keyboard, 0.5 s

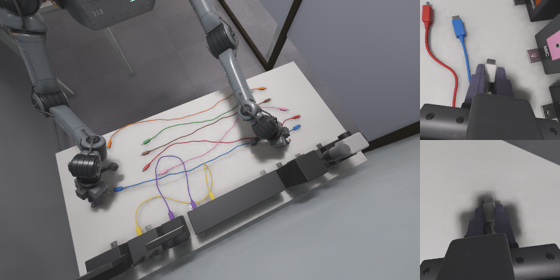R -426 773 34, -25 86 -45, -87 1 49, 18. L 335 775 282, 64 76 5, 8 0 -100, 18. Base. Camera 794, 1 94 34, 100 -2 0

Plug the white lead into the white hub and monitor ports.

R> d4 r33 q1 x18 L> a14 r40 s6 e2 x18
